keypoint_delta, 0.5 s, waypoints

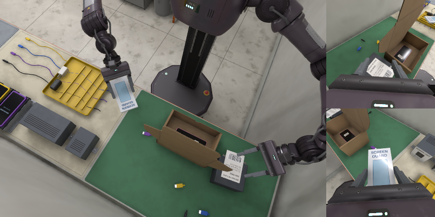R -132 782 387, 25 75 -62, -92 -1 -38, 75. L 332 732 83, -73 67 -16, -21 0 98, 65. Base. Camera 910, 5 93 37, 100 -5 0

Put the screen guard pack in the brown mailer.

R639501378530499566580500508 L501500500 B500500500
